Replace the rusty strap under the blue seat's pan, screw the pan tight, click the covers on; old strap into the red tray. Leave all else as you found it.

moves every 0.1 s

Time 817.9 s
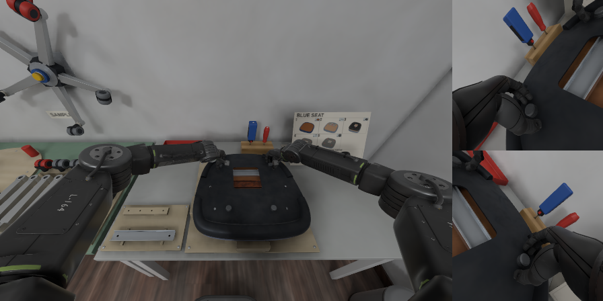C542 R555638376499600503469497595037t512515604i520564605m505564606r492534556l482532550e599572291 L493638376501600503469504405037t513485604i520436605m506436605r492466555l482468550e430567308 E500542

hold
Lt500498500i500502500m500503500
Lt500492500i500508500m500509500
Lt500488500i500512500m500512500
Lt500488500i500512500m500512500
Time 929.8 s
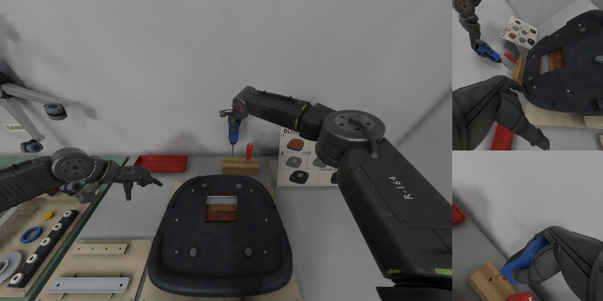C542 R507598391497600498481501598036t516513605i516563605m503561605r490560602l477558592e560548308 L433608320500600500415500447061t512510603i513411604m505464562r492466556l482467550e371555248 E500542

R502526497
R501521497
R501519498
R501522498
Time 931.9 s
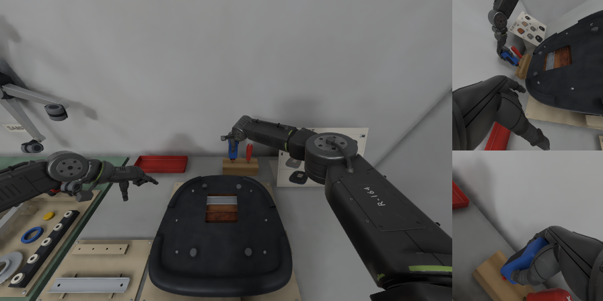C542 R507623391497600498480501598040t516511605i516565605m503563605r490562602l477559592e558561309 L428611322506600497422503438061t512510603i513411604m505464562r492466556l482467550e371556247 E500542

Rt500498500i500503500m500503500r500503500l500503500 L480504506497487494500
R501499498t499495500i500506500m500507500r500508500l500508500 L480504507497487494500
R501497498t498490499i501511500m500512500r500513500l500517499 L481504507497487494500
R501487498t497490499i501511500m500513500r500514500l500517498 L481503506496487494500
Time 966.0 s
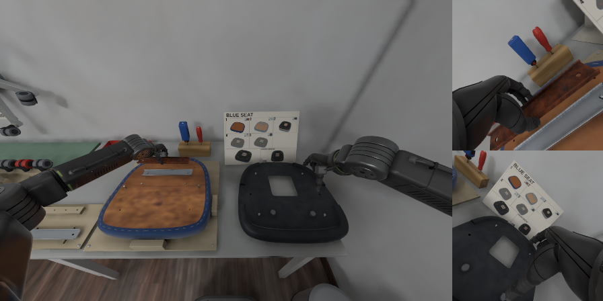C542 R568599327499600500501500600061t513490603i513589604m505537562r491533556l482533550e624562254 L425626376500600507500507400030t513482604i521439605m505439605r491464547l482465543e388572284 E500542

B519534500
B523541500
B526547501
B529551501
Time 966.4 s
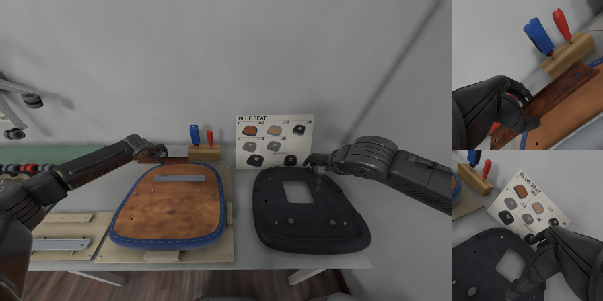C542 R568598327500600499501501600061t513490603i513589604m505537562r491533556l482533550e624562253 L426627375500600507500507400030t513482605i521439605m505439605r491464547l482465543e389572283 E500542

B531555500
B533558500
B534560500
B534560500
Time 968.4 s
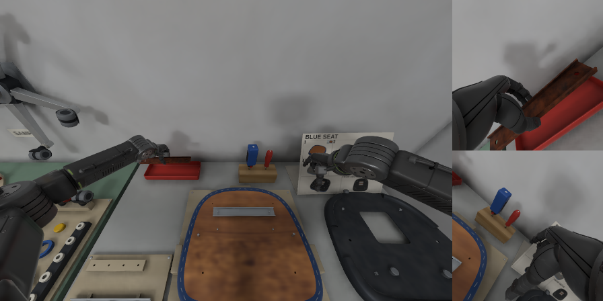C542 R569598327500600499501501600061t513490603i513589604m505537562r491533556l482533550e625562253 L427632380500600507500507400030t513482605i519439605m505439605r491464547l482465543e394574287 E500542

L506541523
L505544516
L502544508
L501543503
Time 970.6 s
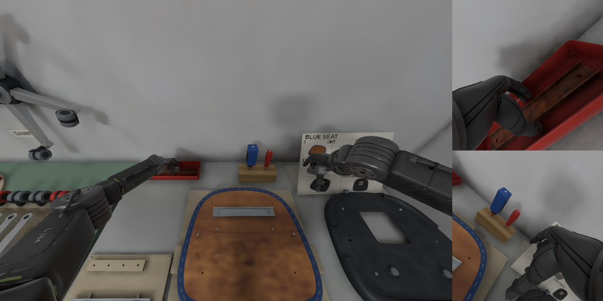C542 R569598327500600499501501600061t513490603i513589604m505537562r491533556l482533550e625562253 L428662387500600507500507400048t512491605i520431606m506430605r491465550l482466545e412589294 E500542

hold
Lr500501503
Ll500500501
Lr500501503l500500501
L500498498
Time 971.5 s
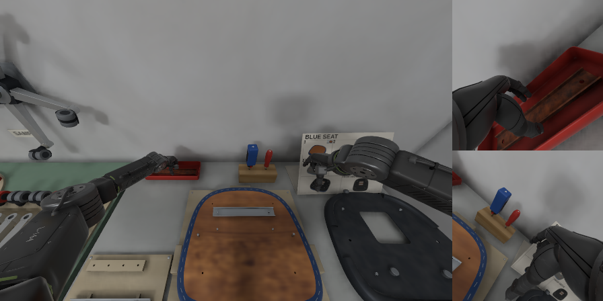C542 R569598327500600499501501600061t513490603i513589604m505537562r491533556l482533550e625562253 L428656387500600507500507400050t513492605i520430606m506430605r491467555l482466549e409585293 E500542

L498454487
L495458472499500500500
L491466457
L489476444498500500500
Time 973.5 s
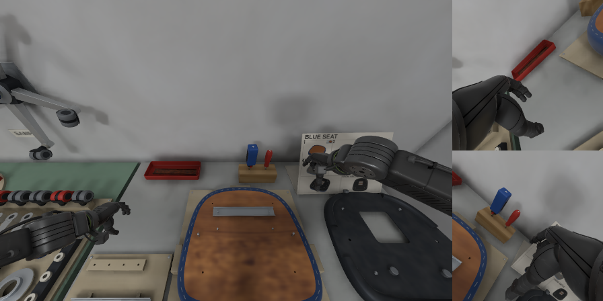C542 R569598327500600499501501600061t513490603i513589604m505537562r491533556l482533550e625562254 L412628304499600501499501400050t513492605i520430606m506430605r491467555l482467550e369549228 E500542

hold
hold
B499500500
B493497500
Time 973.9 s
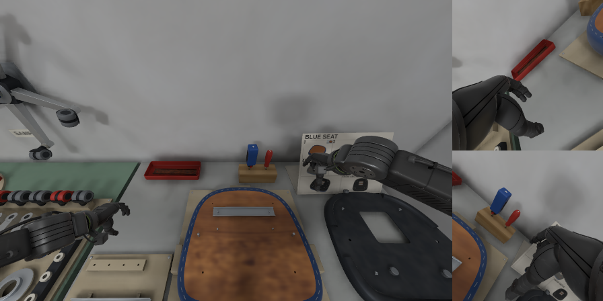C542 R569598327500600499501501600061t513490603i513589604m505537562r491533556l482533550e625562253 L412628303500600500499500400050t513492605i520430606m506430605r491467555l482467550e370549228 E500542

B481493500
B467488500
B456484500
B448481500
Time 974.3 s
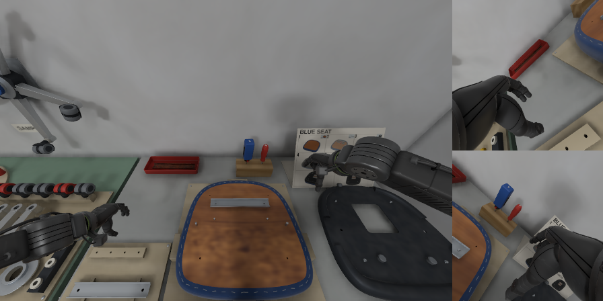C542 R569598326500600499501501600061t513490603i513589604m505537562r491533556l482533550e626562251 L412628302500600500499500400050t513492605i520430606m506430605r491467555l482467550e370548225 E500542

B445480500
B446481500
B451483500
B459485500
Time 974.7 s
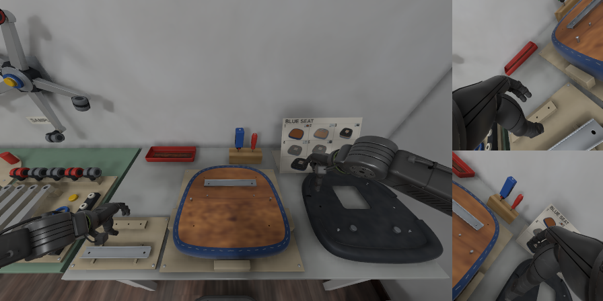C542 R569598328500600500501500600061t513490603i513589604m505537562r491533556l482533550e625563255 L412628304499600501499501400050t513492605i520430606m506430605r491467555l482467550e369549229 E500542

B470489500
B483494500
hold
hold
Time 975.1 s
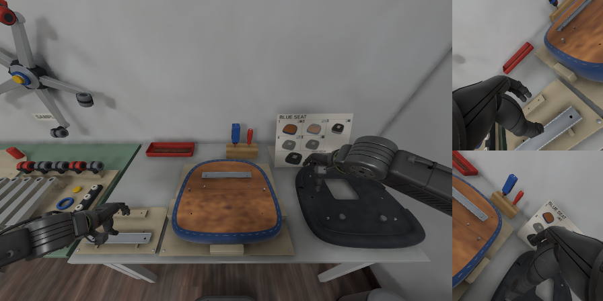C542 R568598328500600500501500600061t513490603i513589604m505537562r491533556l482533550e624563255 L412628304499600501499501400050t513492605i520430606m506430605r491467555l482467550e369549230 E500542

hold
hold
hold
hold
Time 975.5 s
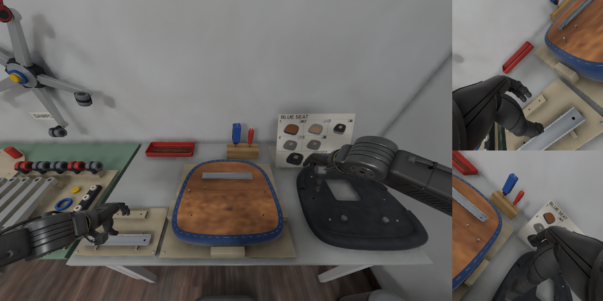C542 R569598327500600499501501600061t513490603i513589604m505537562r491533556l482533550e625562253 L412628303500600500499500400050t513492605i520430606m506430605r491467555l482467550e370549227 E500542

hold
hold
L492507500
L483514500
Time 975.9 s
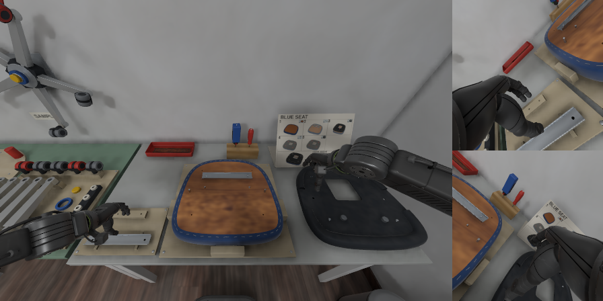C542 R569599327500600499501501600061t513490603i513589604m505537562r491533556l482533550e625562253 L412629303500600500499500400050t513492605i520430606m506430605r491467555l482467550e370549228 E500542

L472523500
L466528501
L467528500
L472523500
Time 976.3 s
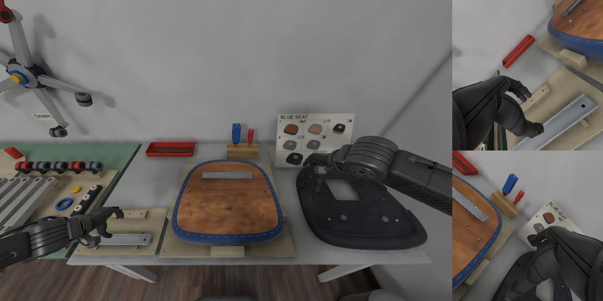C542 R569598327500600500501500600061t513490603i513589604m505537562r491533556l482533550e625562254 L401637304500600500499500400050t513492605i520430606m506430605r491467555l482467550e369549228 E500542

L483514500500499500500
hold
L498501499500500500500
L500499499
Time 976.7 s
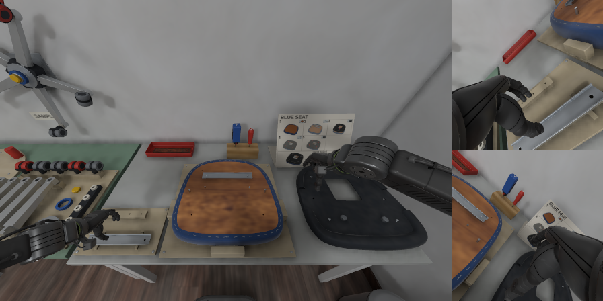C542 R569598327500600499501501600061t513490603i513589604m505537562r491533556l482533550e625562253 L397641304500600500499500400050t513492605i520430606m506430605r491467555l482467550e369550229 E500542

hold
hold
L500509496
L500519493
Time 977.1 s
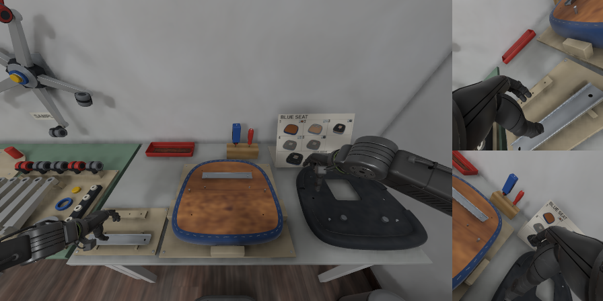C542 R569598327500600499501501600061t513490603i513589604m505537562r491533556l482533550e625562253 L397643304500600500499500400050t513492605i520430606m506430605r491467555l482467550e369550229 E500542

L500527490
L499531489
L500529491
L500525493
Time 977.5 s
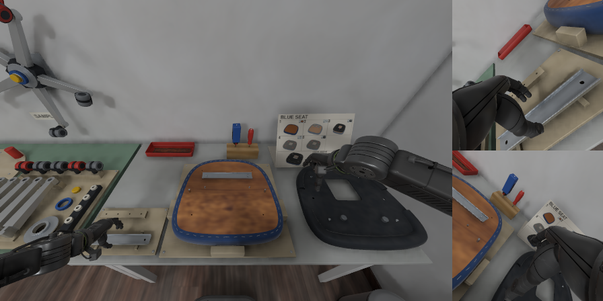C542 R569598327500600499501501600061t513490603i513589604m505537562r491533556l482533550e625562253 L397653301500600500499500400050t513492605i520430606m506430605r491467555l482467550e369555232 E500542

L500520496
L500516497
L501511498
hold
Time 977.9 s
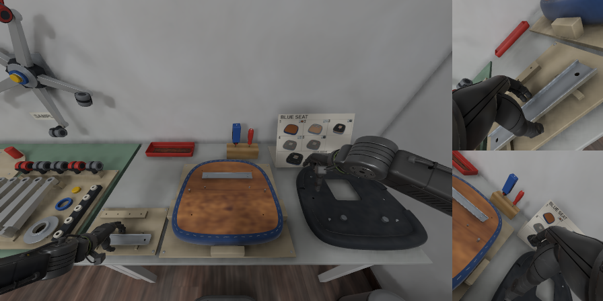C542 R569598327500600499501501600061t513490603i513589604m505537562r491533556l482533550e625562253 L397658300500600500499500400050t513492605i520430606m506430605r491467555l482467550e369558235 E500542

hold
hold
L500499500
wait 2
Lt500496500i500504500m500505500
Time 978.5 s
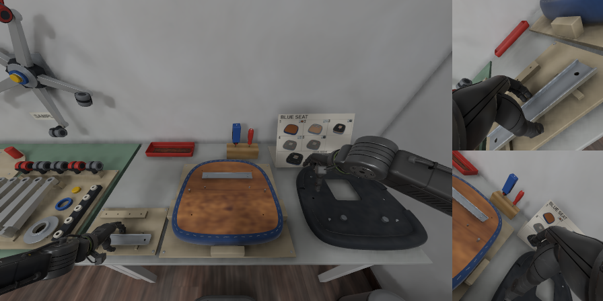C542 R569598327500600499501501600061t513490603i513589604m505537562r491533556l482533550e625562253 L397658300500600500499500400050t513492605i520430606m506430605r491467555l482467550e369558235 E500542

hold
Lt500496500i500504500m500505500
Lt500496500i500505500m500505500
Lt500496500i500505500m500505500
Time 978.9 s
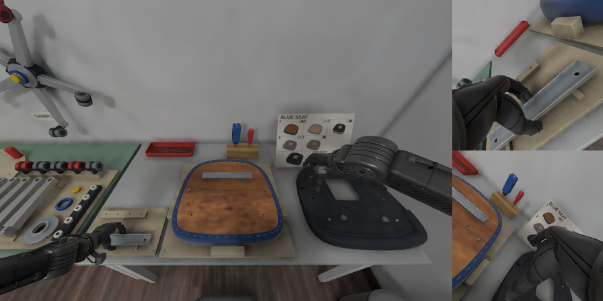C542 R569598327500600499501501600061t513490603i513589604m505537562r491533556l482533550e625562253 L397658300500600500499500400040t513488605i520434606m506436605r491467555l482467550e369558235 E500542

Lt500496500i500506500m500505500
Lt500495500i500506500m500501500
Lt500495500i500507500
Lt500496499i500503499m500503499
Lt500490498i499506498m500507498r500499498l501499498
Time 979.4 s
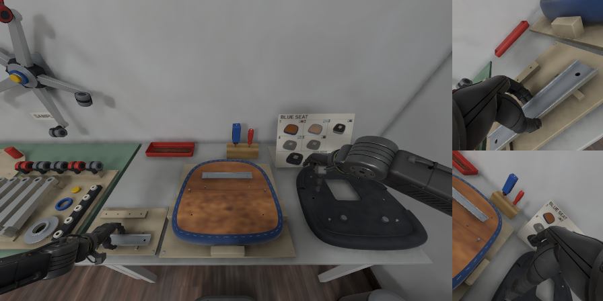C542 R569598327500600499501501600061t513490603i513589604m505537562r491533556l482533550e625562253 L397658300500600500499500400033t513484605i520439606m506438605r491467555l482467550e369558235 E500542

Lt501483496i499509497m499510497r500500497
Lt501481495i499510497
L500494499m499509497r500500498l500500498
L500486499i499510498r500500498
L500473499r500500498l500500498
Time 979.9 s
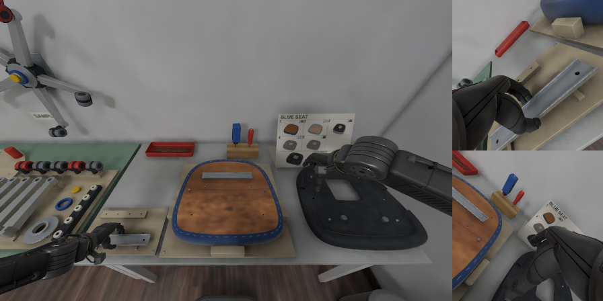C542 R569598327500600499501501600061t513490603i513589604m505537562r491533556l482533550e625562253 L397657300500600500499500400031t513483604i520440605m505440605r492466552l482467547e369557234 E500542

L500460499r500500498l501500498
L501448499
L502443500r500500498l500499498
L507444507
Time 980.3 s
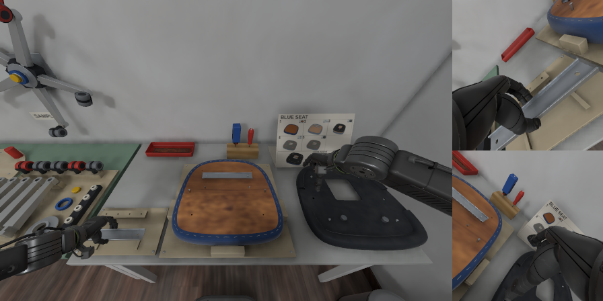C542 R569598327500600499501501600061t513490603i513589604m505537562r491533556l482533550e625562253 L397641300500600500499500400031t513483604i520440605m505440605r492467550l482466545e370548227 E500542

L514450519
L523460533r500499498l500499498
L531473544
L533483547
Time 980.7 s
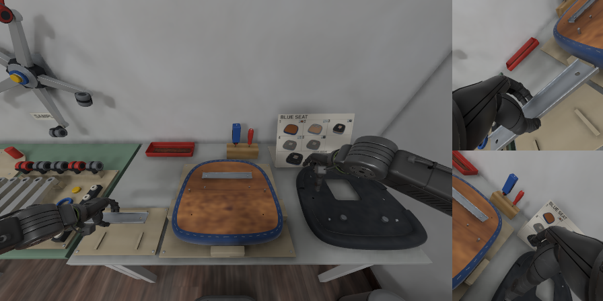C542 R569598327500600500501501600061t513490603i513589604m505537562r491533556l482533550e625562254 L403627310500600500499500400031t513483604i520440605m505440605r492466548l482465543e370547230 E500542

L530489543
L522492530r500499500
L513495516
hold
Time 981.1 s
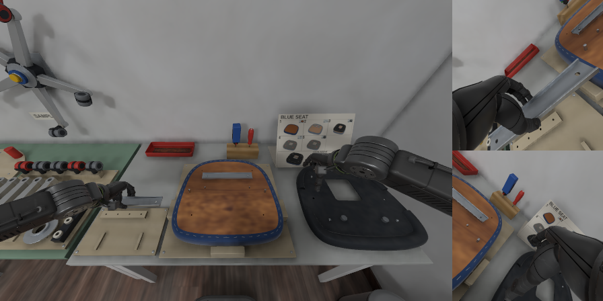C542 R569598327500600499501501600061t513490603i513589604m505537562r491533556l482533550e625562253 L411625321500600499499499400031t513483604i520440605m505440605r492465547l482465543e369557239 E500542

hold
Lt502481496r499499499
hold
hold
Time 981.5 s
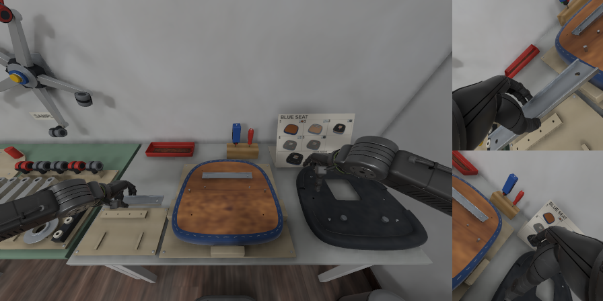C542 R569598327500600499501501600061t513490603i513589604m505537562r491533556l482533550e625562253 L412625322500600500499500400031t513483604i520440605m505440605r491464547l482465542e369557240 E500542

B502495500
B504486500
B507476500
B510467500
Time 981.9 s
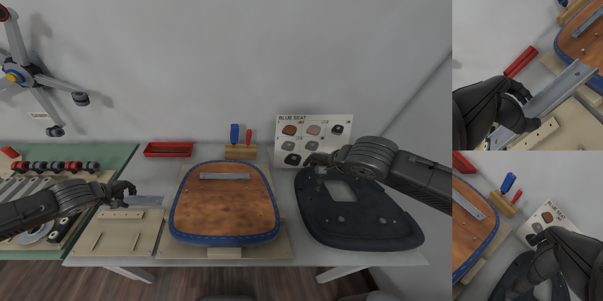C542 R569598327500600500501500600061t513490603i513589604m505537562r491533556l482533550e629562254 L412625322501600500499500400031t513483605i520440605m505440605r491464547l482465542e373557241 E500542

B513459500
B515451500
B517445499
B518440499
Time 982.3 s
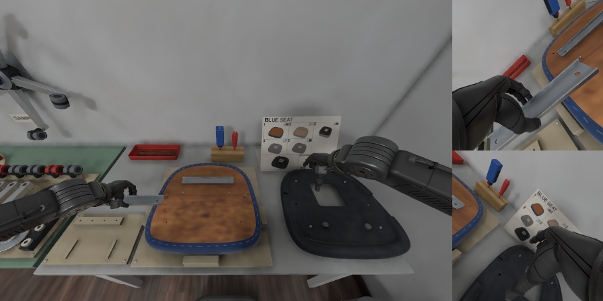C542 R569598327500600499501501600061t513490603i513589604m505537562r491533556l482533550e626562253 L412625322500600500499500400031t513483605i520440605m505440605r491464547l482465542e370557240 E500542

B519437500
B520436500
B520436500
B519437500
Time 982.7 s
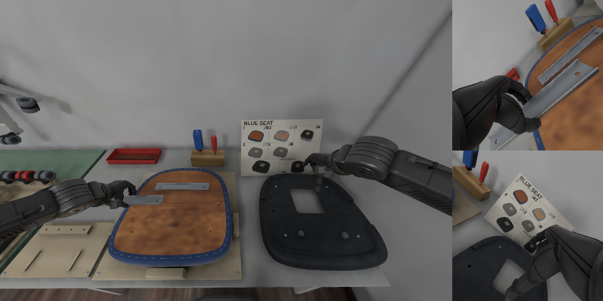C542 R569598327500600499501501600061t513490603i513589604m505537562r491533556l482533550e625562253 L412625322500600500499500400031t513483605i520440605m505440605r491464547l482465542e369557240 E500542

B518440500
B517445499
B515451499
B513458500
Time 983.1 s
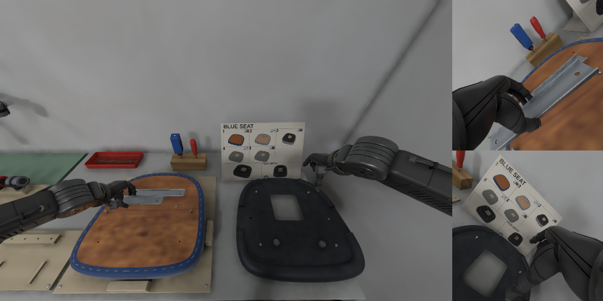C542 R568599327499600499501501600061t513490603i513589604m505537562r491533556l482533550e624562253 L411624322500600500499500400031t513483605i520440605m505440605r491464547l482465542e368557240 E500542

B510466500
B507475500
B505484500
hold
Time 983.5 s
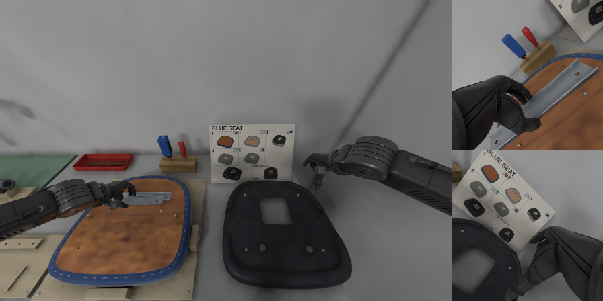C542 R568599327499600499501501600061t513490603i513589604m505537562r491533556l482533550e624562253 L411624322500600500499500400031t513483605i520440605m505440605r491464547l482465542e368557240 E500542

hold
hold
hold
hold
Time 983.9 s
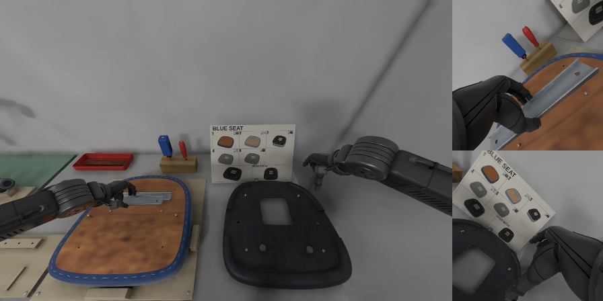C542 R569598327500600500501500600061t513490603i513589604m505537562r491533556l482533550e626562253 L412625322500600500499500400031t513483605i520440605m505440605r491464547l482465542e370557240 E500542

hold
hold
hold
L499500499
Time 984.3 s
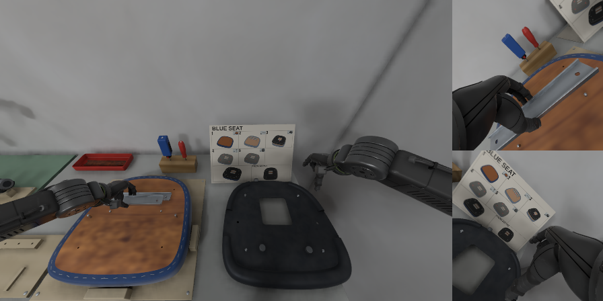C542 R569598327500600499501501600061t513490603i513589604m505537562r491533556l482533550e625562253 L412625322500600500499500400031t513483605i520440605m505440605r491464547l482465542e369557240 E500542

L499510498i498511497
L499521498
L498530498
L497533498
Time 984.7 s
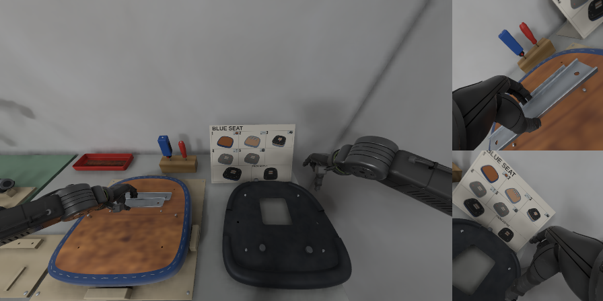C542 R569598327500600499501501600061t513490603i513589604m505537562r491533556l482533550e625562253 L411631322500600500499500400031t513484605i519440605m505440605r491464547l482465542e370559241 E500542

L497529498
L499523498500501500500
L499514498
L501508498
